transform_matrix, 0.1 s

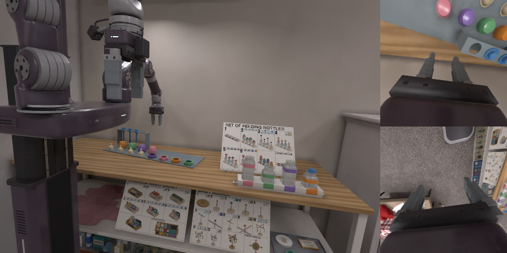R 329 -246 441, 0 0 -100, 0 100 0, 94. L 51 740 203, 1 7 -100, -100 8 0, 42. Base. Camera 552 -678 455, -17 97 -17, 98 18 5
right matrix: -1.000 0.000 0.001 0.329 0.000 1.000 -0.001 -0.246 -0.001 -0.001 -1.000 0.441; gripper: 0.094
left matrix: -0.082 -0.997 0.008 0.051 -0.994 0.083 0.066 0.740 -0.066 -0.003 -0.998 0.203; gripper: 0.042
base: 0.000 0.000 0.000

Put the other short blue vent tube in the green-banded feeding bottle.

right matrix: -1.000 0.000 0.000 0.329 0.000 1.000 -0.001 -0.247 0.000 -0.001 -1.000 0.441
left matrix: -0.082 -0.997 0.007 0.052 -0.994 0.083 0.065 0.740 -0.066 -0.001 -0.998 0.203
base: -0.052 0.001 0.001
